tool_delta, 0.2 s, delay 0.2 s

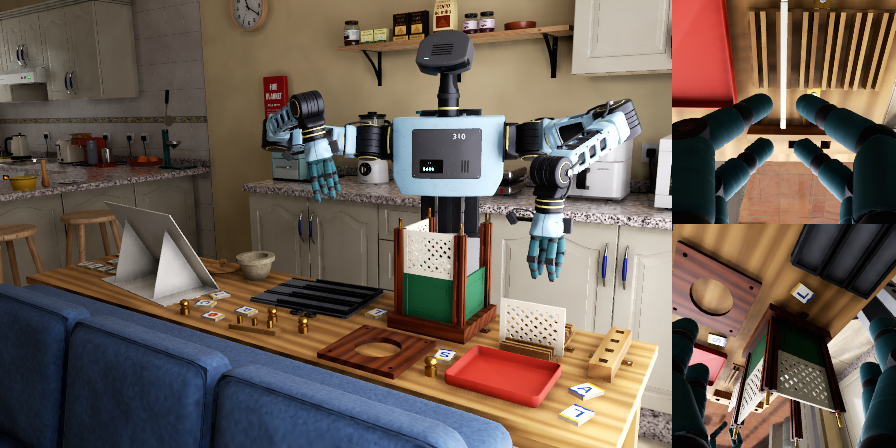R -26 215 1455, 21 98 -2, 10 0 100, 112, tips 19 -66 131, 19 66 131, -19 66 131, -19 -66 131. L 450 369 1221, -1 100 0, 58 0 81, 15, tips 18 16 131, 19 -16 131, -19 -16 131, -19 15 131. Base. Camera 556, -1 20 98, 100 2 0

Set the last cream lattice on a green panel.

R500500500t500500500i500500500r500500500 L494500530500500500499i500500500m500500500r500501500
